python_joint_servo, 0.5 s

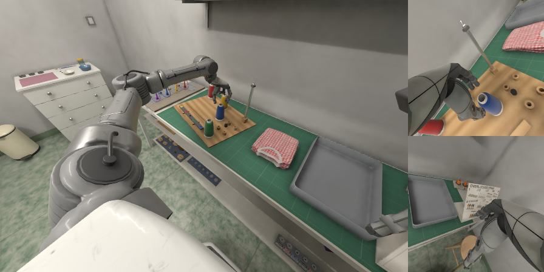R joints 133 59 -93 134 -68 102 -31, 349 -161 322, 0 0 -100, 54 -84 0, 104, tips 9 -10 133, 25 112 135, 7 113 135, -11 113 131. L joints 60 69 -51 82 93 -58 -12, 746 423 137, 0 0 -100, -83 56 0, 55, tips 13 -15 134, 26 -87 136, 7 -86 135, -11 -43 71. Torso joints 651. Base. Camera 119 53 553, 56 45 -70, 62 -78 0
right.servo_j([2.324, 1.035, -1.621, 2.340, -1.195, 1.774, -0.540])
right.gripper.move(0.104)
right.move_thumb(0.009, -0.010, 0.133)
right.move_index(0.025, 0.112, 0.135)
right.move_middle(0.007, 0.113, 0.135)
right.move_ring(-0.011, 0.113, 0.131)
left.servo_j([1.048, 1.208, -0.891, 1.430, 1.624, -1.006, -0.210])
left.gripper.move(0.055)
left.move_thumb(0.013, -0.015, 0.134)
left.move_index(0.026, -0.087, 0.136)
left.move_middle(0.007, -0.086, 0.135)
left.move_ring(-0.011, -0.043, 0.071)
torso.move(0.651)
base.move(0.000, 0.000, 0.000)

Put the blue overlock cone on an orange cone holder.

right.servo_j([2.323, 1.034, -1.621, 2.339, -1.196, 1.775, -0.541])
left.servo_j([1.027, 1.196, -0.899, 1.430, 1.604, -0.987, -0.210])
left.move_ring(-0.011, -0.044, 0.070)
